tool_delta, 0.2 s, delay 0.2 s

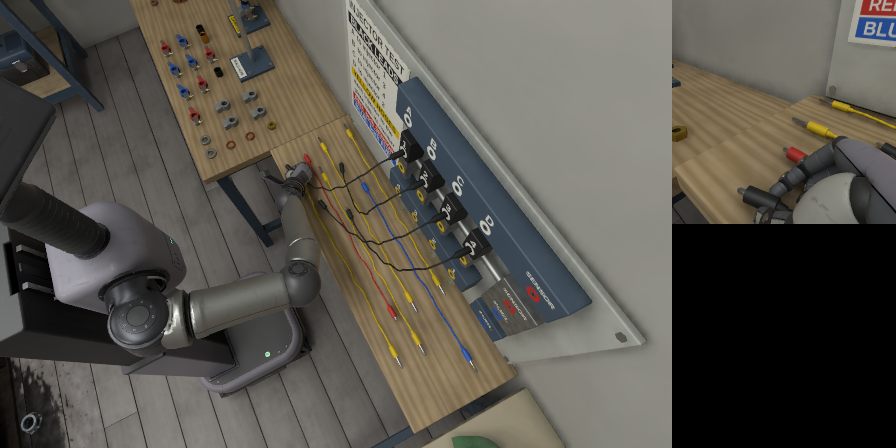R -218 1009 600, -49 71 50, 73 2 68, 3, tips 14 28 104, 14 51 105, 6 37 57, -8 34 51. Base. Camera 1819, -8 92 38, 100 8 0

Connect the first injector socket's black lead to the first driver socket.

R495499503501499501497t501513496i502488496m500500499r500500499 B500500500
